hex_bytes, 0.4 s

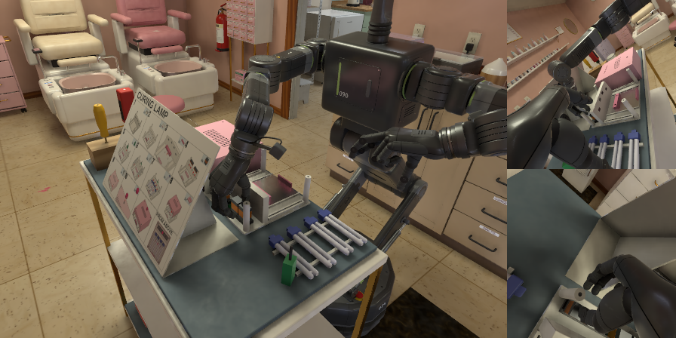R -30 502 636, 19 97 17, -79 26 -56, 26, tips 15 26 125, 24 67 126, 6 67 125, -10 41 65, -21 39 59. L 275 372 612, -37 91 20, 80 42 -43, 96, tips 15 12 123, 24 -104 125, 6 -107 125, -10 -40 66, -22 -39 60. Base. Camera 577, 1 53 85, 100 -2 0

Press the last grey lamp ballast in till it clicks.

7E97816DC7EF7FE7FAD2D7F87B680C8018348008008317FF80080080080780080E6697B98BB76375E5033547FF7388177FD8A88157FF89D800800800800800800800800800800
